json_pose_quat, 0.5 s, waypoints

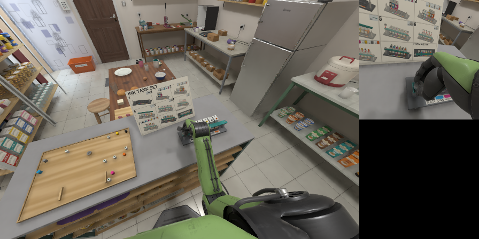R 530 -130 96, 12 28 -95, 94 -35 1, 14, tips 7 31 123, 23 55 122, 7 66 127, -10 43 56. Base. Camera 125 -15 683, 65 -14 -75, -21 -98 0
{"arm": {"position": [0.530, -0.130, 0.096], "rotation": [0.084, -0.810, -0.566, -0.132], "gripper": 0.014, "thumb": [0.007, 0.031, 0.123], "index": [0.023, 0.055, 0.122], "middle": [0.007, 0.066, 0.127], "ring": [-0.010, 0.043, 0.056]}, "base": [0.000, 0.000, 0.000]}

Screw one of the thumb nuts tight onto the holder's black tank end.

{"arm": {"position": [0.530, -0.135, 0.092], "rotation": [0.085, -0.812, -0.563, -0.125], "gripper": 0.022, "thumb": [0.006, 0.027, 0.122], "index": [0.023, 0.060, 0.122], "middle": [0.009, 0.071, 0.126]}}
